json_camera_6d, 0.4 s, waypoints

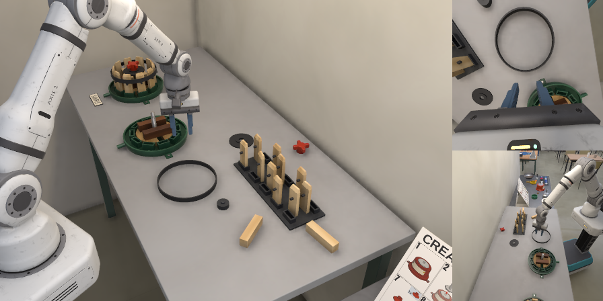R -132 -60 1370, 2 80 60, -99 9 -8, 37. Base. Camera 896, -2 -80 -60
{"arm": {"position": [-0.132, -0.060, 1.370], "rotation": [0.121, 0.590, -0.798, -0.992, 0.091, -0.083], "gripper": 0.037}, "base": [0.000, 0.000, 0.000]}

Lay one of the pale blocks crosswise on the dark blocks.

{"arm": {"position": [-0.042, 0.037, 1.289], "rotation": [-0.134, 0.593, -0.794, -0.991, -0.062, 0.121], "gripper": 0.037}, "base": [0.000, 0.000, 0.000]}
